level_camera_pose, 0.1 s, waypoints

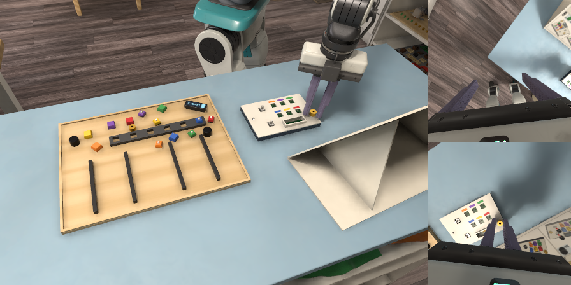R 260 515 553, 0 100 0, 96 0 -28, 21. L 519 319 902, 0 100 0, -41 0 -91, 128. Base. Camera 552, 2 76 65, 100 -3 0
R565629388500600500596500472021 L630580476500600500459500409128 B500500500

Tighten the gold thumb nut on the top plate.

R565629388500600500595500531021
